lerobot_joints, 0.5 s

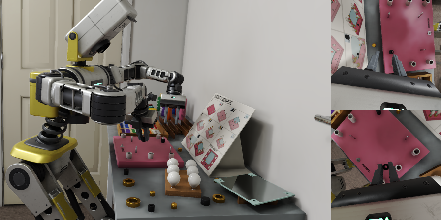R joints 89 37 -89 133 -98 64 16, 306 0 100, 7 47 -88, 99 -15 0, 16. L joints 116 77 -115 120 -65 68 -47, 370 236 120, 5 -47 -88, -99 -12 0, 36. Torso joints 310. Base. Camera 573 -1149 430, -16 97 -18, 98 18 8
{"right_j1.pos": 88.8, "right_j2.pos": 37.1, "right_j3.pos": -88.6, "right_j4.pos": 132.8, "right_j5.pos": -97.7, "right_j6.pos": 63.9, "right_j7.pos": 16.1, "right_grip.pos": 15, "left_j1.pos": 116.0, "left_j2.pos": 77.3, "left_j3.pos": -114.6, "left_j4.pos": 119.7, "left_j5.pos": -64.5, "left_j6.pos": 67.5, "left_j7.pos": -46.6, "left_grip.pos": 33, "t1.pos": 309.7, "forward.pos": 0.0, "left.pos": 0.0, "turn_left.pos": 0.0}

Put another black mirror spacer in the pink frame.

{"right_j1.pos": 88.1, "right_j2.pos": 11.8, "right_j3.pos": -88.7, "right_j4.pos": 125.2, "right_j5.pos": -101.9, "right_j6.pos": 65.3, "right_j7.pos": 24.0, "right_grip.pos": 9, "left_j1.pos": 116.0, "left_j2.pos": 77.3, "left_j3.pos": -114.6, "left_j4.pos": 119.7, "left_j5.pos": -64.5, "left_j6.pos": 67.5, "left_j7.pos": -46.6, "left_grip.pos": 33, "t1.pos": 309.7, "forward.pos": -0.2, "left.pos": 0.0, "turn_left.pos": 0.0}
